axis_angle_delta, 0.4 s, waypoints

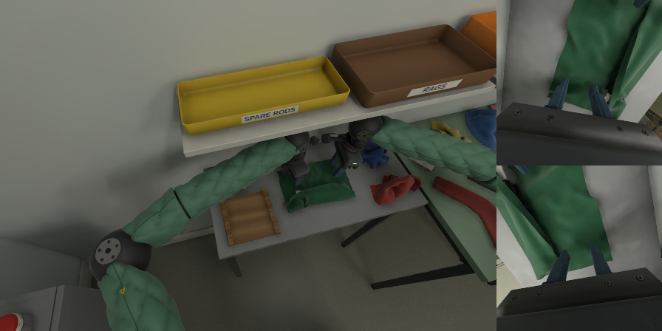R 772 -164 30, -4 14 -99, 98 -16 -6, 40. L 774 -11 28, -5 -13 -99, -98 -17 7, 40. Base. Camera 417 211 748, 52 -9 -85, -21 -98 -3

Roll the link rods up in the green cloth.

right position: 0.8 -0.4 0.2; rotation: -0.07 0.02 -1.00 13.9
left position: 0.7 0.3 0.2; rotation: 0.08 0.02 1.00 13.9
base: 0.0 0.0 0.0
